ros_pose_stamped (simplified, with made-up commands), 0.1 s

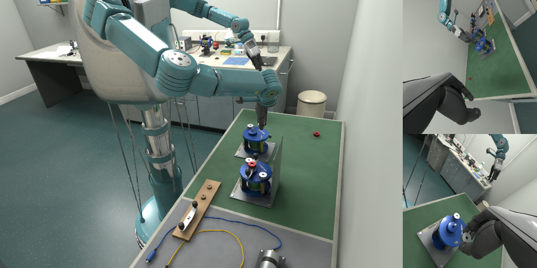R 482 -133 151, 0 0 -100, 3 100 0, 16, tips 16 29 124, 24 60 126, 6 58 125. L 460 300 209, 31 14 -94, -42 91 0, 11, tips 16 -28 124, 16 -65 125, 6 -43 74. Base. Camera 473 -988 656, -21 82 -53, 98 19 -9
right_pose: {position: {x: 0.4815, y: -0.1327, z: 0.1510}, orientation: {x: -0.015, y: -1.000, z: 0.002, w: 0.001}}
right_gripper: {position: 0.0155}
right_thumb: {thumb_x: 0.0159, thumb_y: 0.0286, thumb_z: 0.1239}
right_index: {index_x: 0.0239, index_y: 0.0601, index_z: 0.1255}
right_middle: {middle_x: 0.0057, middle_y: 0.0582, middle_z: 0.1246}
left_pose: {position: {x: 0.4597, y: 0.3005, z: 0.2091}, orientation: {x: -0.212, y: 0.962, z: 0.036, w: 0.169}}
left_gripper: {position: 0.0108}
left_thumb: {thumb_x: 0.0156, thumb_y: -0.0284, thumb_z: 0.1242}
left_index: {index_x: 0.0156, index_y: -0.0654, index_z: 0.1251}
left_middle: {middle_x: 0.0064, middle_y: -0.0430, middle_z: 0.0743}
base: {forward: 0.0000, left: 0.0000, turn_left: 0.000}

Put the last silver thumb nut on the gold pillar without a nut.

right_pose: {position: {x: 0.4808, y: -0.1358, z: 0.1510}, orientation: {x: -0.016, y: -1.000, z: 0.000, w: 0.000}}
right_gripper: {position: 0.0007}
right_thumb: {thumb_x: 0.0172, thumb_y: 0.0398, thumb_z: 0.1208}
right_index: {index_x: 0.0231, index_y: 0.0532, index_z: 0.1232}
right_middle: {middle_x: 0.0060, middle_y: 0.0545, middle_z: 0.1228}
left_pose: {position: {x: 0.4589, y: 0.2975, z: 0.2103}, orientation: {x: -0.212, y: 0.962, z: 0.038, w: 0.169}}
left_thumb: {thumb_x: 0.0155, thumb_y: -0.0279, thumb_z: 0.1242}
left_index: {index_x: 0.0153, index_y: -0.0646, index_z: 0.1251}
left_middle: {middle_x: 0.0063, middle_y: -0.0429, middle_z: 0.0737}
base: {forward: 0.0037, left: 0.0070, turn_left: 0.015}
